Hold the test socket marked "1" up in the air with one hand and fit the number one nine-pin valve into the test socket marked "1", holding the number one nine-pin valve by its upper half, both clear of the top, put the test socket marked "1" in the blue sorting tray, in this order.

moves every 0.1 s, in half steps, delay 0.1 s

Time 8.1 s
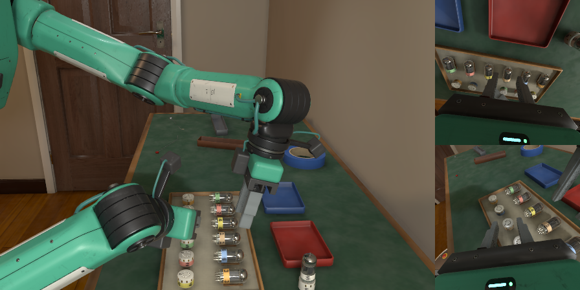C522 R486602408528552581594501467039e387605337 L512594397475597499506500400038e463546468

R502510510
R499504506
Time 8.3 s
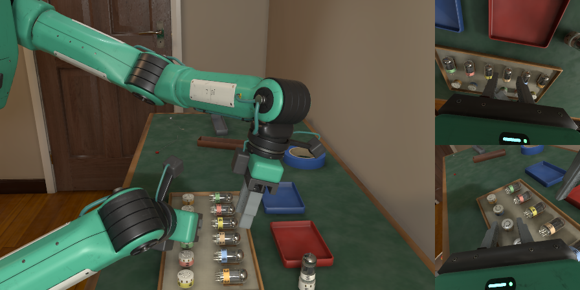C522 R486604409528552581594501467039e387605338 L512594397475597499506500400038e463546468

R498500504
hold
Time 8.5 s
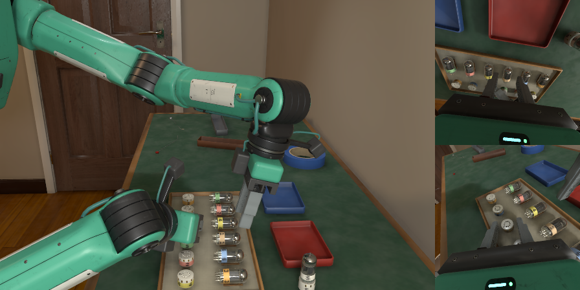C522 R486605409528552581594501467039e387605338 L512594397475597499506500400038e463546468

R499498502500500500461
hold
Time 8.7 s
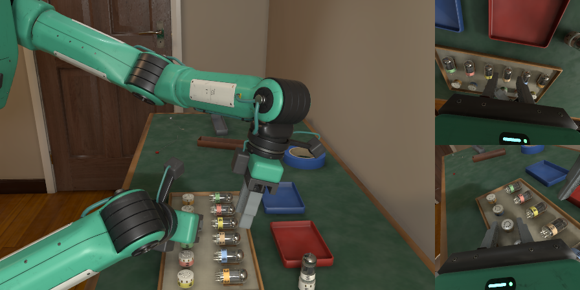C522 R486605409528552581594500467039e387605338 L512594397475597499506500400038e463546468

hold
hold
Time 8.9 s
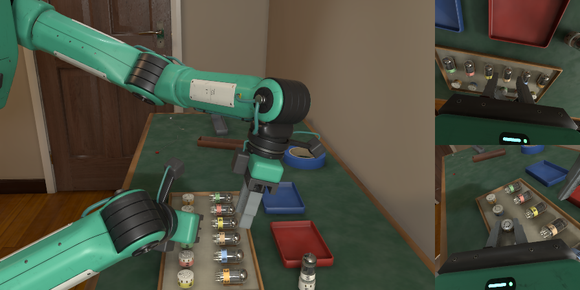C522 R486605409528552581594501467024e387605338 L512594397475597499506500400038e463546468

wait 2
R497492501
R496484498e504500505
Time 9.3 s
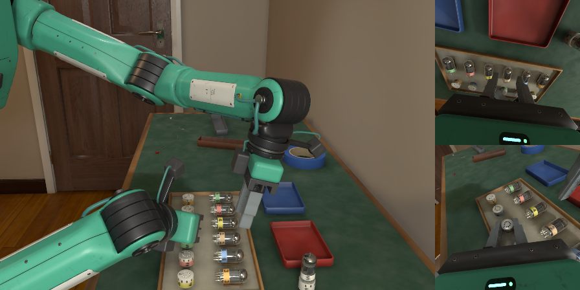C522 R486605409528552581594501467024e387605338 L512594397475597499506500400038e463546468

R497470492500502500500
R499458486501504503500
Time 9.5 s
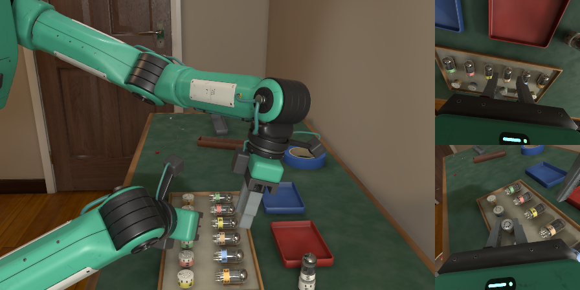C522 R486601408528552581594501466024e387605338 L512594397475597499506500400038e463546468

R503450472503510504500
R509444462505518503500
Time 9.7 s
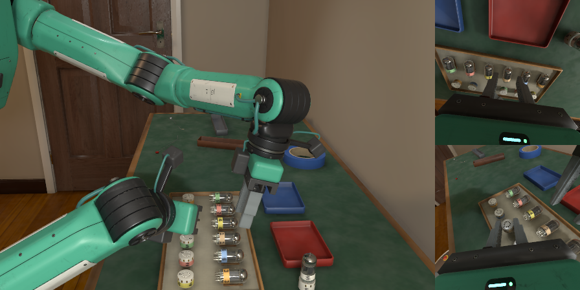C522 R486596405530551580593502463025e388604336 L512594397475597499506500400038e463546468

R514444453506524506500e500498496
R518446449508528506500
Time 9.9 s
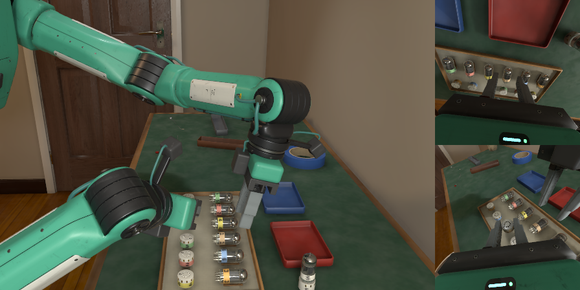C522 R488590400536550578589505455024e388604335 L512594397475597499506500400038e463546468

R522448446508532506500 L496500503
R523448444510534507500 L496504503
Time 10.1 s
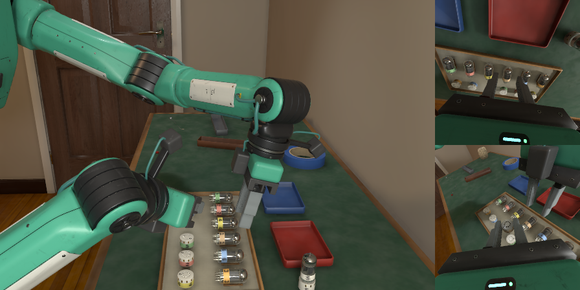C522 R490586395542549576585508448024e388604335 L512594397475597499506500400038e463546468

R524446442510532507500 L495508502
R523446444508530506500e514498503 L493510501
